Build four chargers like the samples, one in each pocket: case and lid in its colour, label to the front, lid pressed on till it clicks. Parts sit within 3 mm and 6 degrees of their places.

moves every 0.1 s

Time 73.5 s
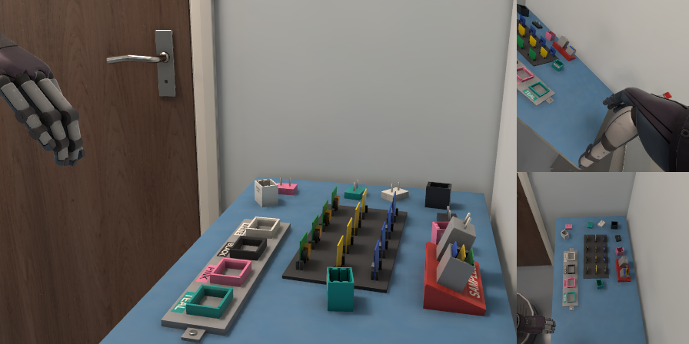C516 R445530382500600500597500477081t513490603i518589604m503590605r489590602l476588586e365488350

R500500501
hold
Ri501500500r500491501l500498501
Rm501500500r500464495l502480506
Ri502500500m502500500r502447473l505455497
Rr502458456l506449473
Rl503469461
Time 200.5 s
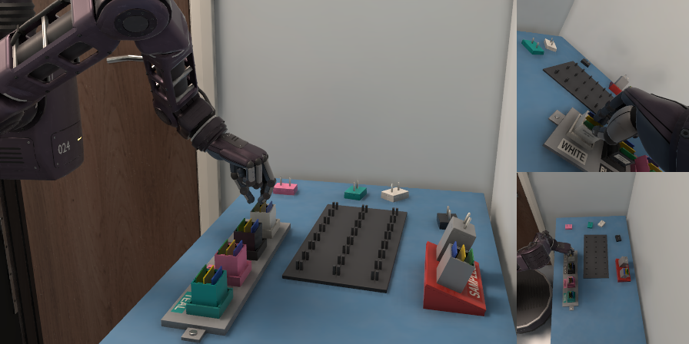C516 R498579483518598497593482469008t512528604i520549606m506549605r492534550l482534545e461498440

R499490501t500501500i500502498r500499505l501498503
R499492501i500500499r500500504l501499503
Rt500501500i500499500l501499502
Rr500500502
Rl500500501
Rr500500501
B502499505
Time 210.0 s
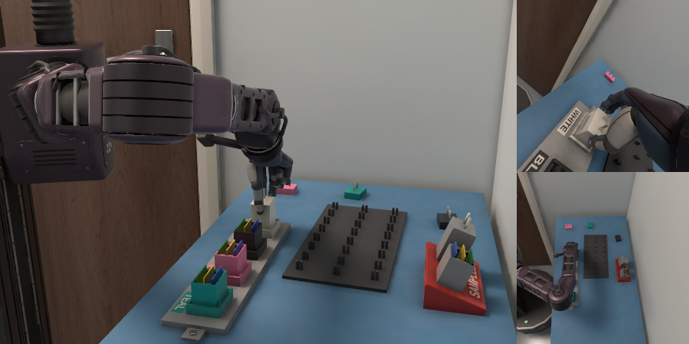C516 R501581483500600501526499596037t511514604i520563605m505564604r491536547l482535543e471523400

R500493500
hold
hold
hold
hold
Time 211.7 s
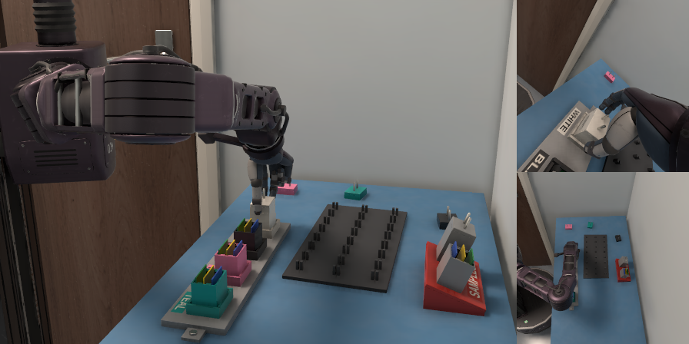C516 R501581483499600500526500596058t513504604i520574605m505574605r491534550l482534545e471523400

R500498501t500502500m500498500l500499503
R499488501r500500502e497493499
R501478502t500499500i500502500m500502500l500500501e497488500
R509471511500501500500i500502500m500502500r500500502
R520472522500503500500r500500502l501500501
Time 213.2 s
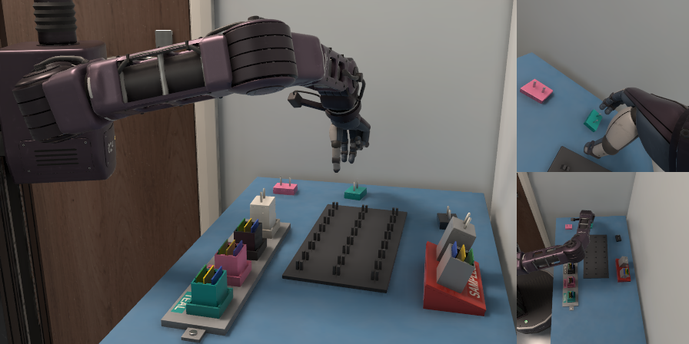C516 R539576523499600500543500590058t513504604i520575605m505574605r492534555l482533550e499518445

R527524529500504499500
R517521518
R508513508
R503506503
hold
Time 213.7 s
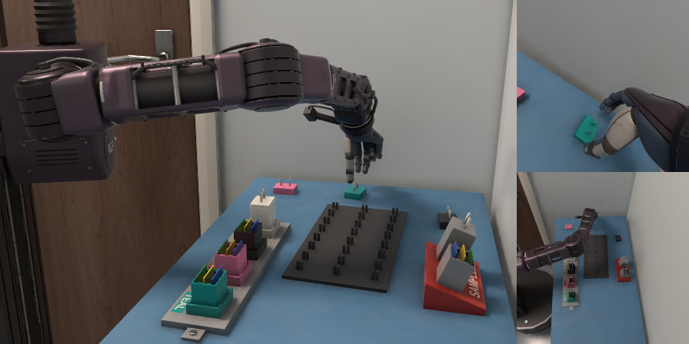C516 R548584532500600500546500589058t513504604i520575605m505574605r492533555l482533550e502526457

hold
hold
R499509500
R499518500e501506503
R499523500
R499520501
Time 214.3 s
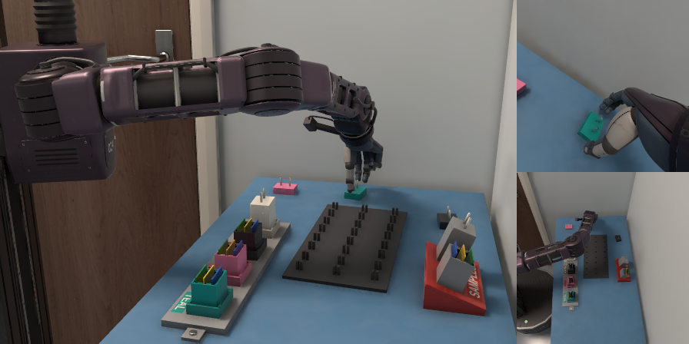C516 R548590532500600500546500589058t513504604i520575605m505574605r492533555l482533550e503528458

R499512501
hold
R499500501
Rt500506500i500495500m500495500
hold
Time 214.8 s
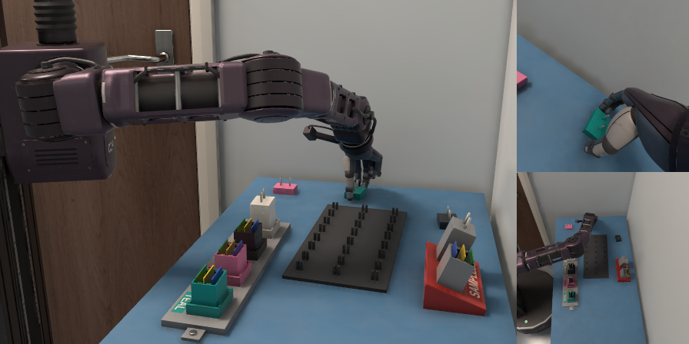C516 R548593532500600500546500589053t513506604i520572605m505572605r492533555l482533550e503530458

Ri500495500m500495500
Rt500505500i500495500m500495500
Rt500505500i500495500m500495500
Ri500495500m500495500
Rt500499500i500495500m500495500
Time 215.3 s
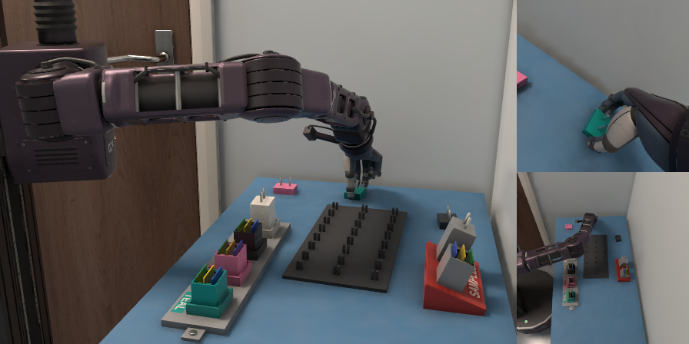C516 R548593532500600500546500589042t513511604i520565605m505565605r492533555l482533550e503530458

Rt500505500i500498500m500498500
Rt501515498i499495499m500496498r500501498l500500498
Rt502524495i499492498m500492497r500500497
R499498500t502524495i499490498m500490497
R499490500i499488498m500488497r500500498l501500498
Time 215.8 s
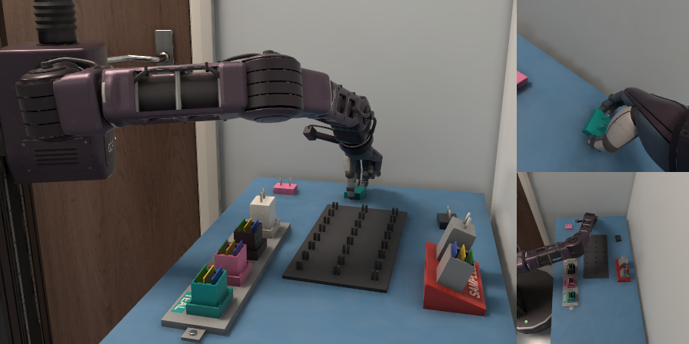C516 R548593532500600500546500589039t513514604i520565605m505565605r492534553l482533548e503530458

R498482498i499487498r500500498
R490482482t501523495r500500498l501500498
R482488463500499500500i499488498r500500498l500500498
R479493449500498500500e488486447
R481494446500497500500r500500498l500500498e484491446
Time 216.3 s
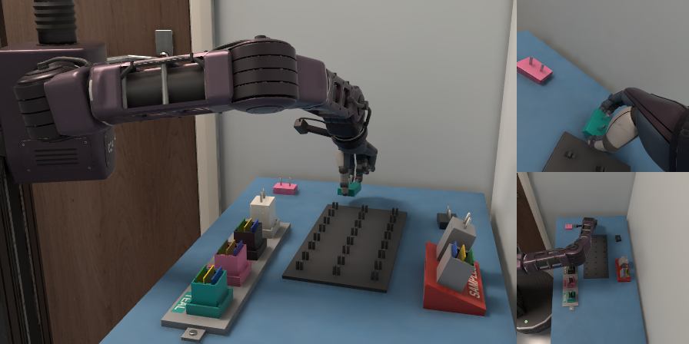C516 R543587520501600500545500589039t513513604i520564605m505564605r492534550l482533545e500524444

R485494446500497500500e482496449
R487494445500497501500e479501450
R487494444e475504450
R486494444500498501500r500501499l500501499e472505452
R485494445500497500500e470504456
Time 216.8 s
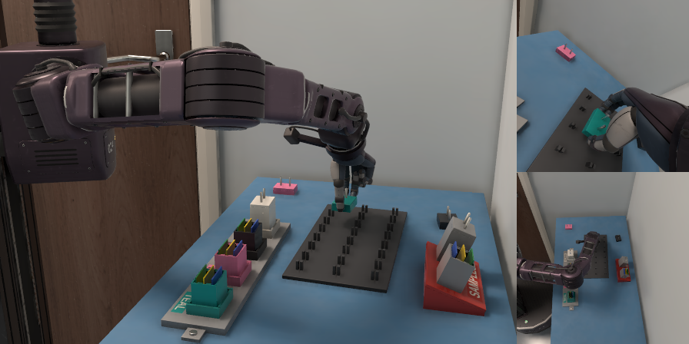C516 R535584489500600501541499591039t513513604i520564605m505564605r492534548l482534543e489524419

R483494446499497500500
R479493447499497500500
R475493449r500501499l500501500
R470494452500497501500
R466494455
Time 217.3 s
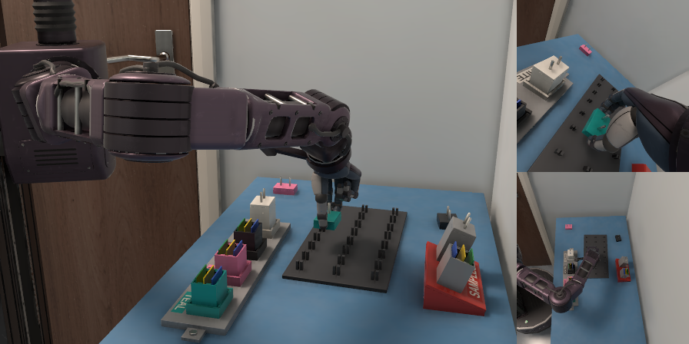C516 R526581466501600501538499593039t513513604i520564605m505564605r492535547l482535543e471527399

R462493457500497501500
R459493459499497500500
R457494462499497500500
R456494464
R456494465500498501500
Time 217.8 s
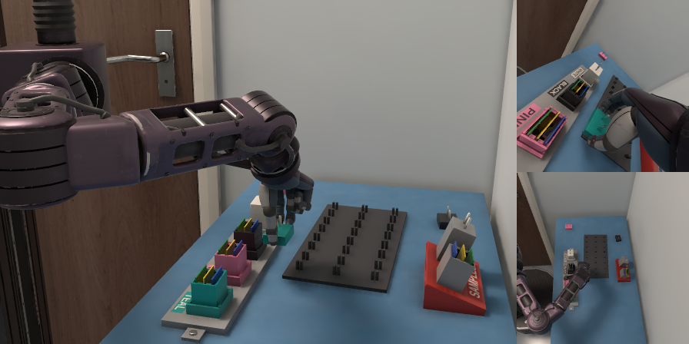C516 R504578444501600500534499594039t513513604i520564605m506564605r492535547l482535543e444534387

R457494464500497501500e444521492
R458494462500497501500
R460494461500497501500
R467495463e457507502
R475496468499498501500e467495502
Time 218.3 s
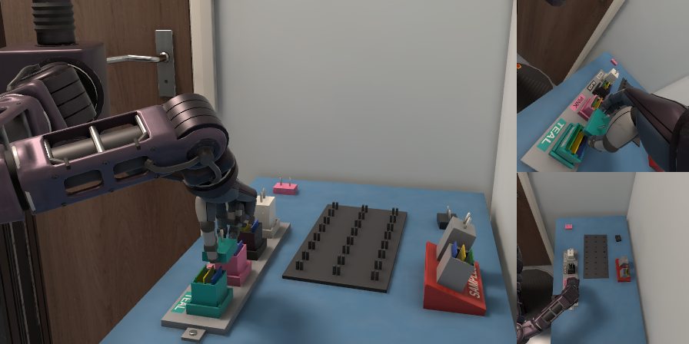C516 R485575425501600501530499595039t513513604i520564605m506564605r492535547l482535543e419542385

R486501480e483492502
R495506492e494496501
Rt503524494r499501500e499496500
R501503501
hold
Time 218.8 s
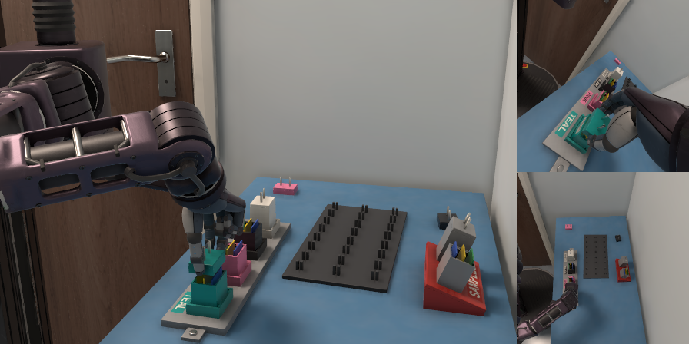C516 R482577422500600500529500596039t513513604i520565605m506564605r491536547l482535543e414540386

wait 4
R501500501
hold
hold
Rt501523494
hold
hold
R501501501500499500500
R501502501500498501500
R500503501499497501500e503494499
